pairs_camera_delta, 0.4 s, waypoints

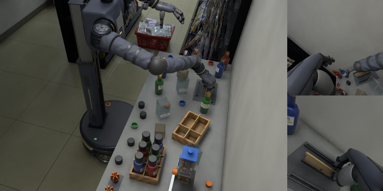R 394 -47 1583, -1 71 70, 96 21 -19, 0, tips 15 40 124, 23 52 125, 6 52 125, -10 40 63, -21 39 57. L 153 -388 1381, 32 70 63, -94 15 31, 96, tips 15 12 123, 21 -106 124, 4 -106 125, -13 -107 122, -28 -104 102. Base. Camera 1927, 2 -71 -70

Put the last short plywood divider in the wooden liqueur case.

R: position x=+0 y=-10 z=-10 rotation rx=-0.2 ry=+0.0 rz=+0.3 thumb thumb_x=+9 thumb_y=+49 thumb_z=-36 index index_x=-7 index_y=-26 index_z=-15 middle middle_x=-3 middle_y=-26 middle_z=-18 ring ring_x=+0 ring_y=+0 ring_z=-4 little little_x=+0 little_y=+0 little_z=-2 | L: position x=+0 y=+0 z=+0
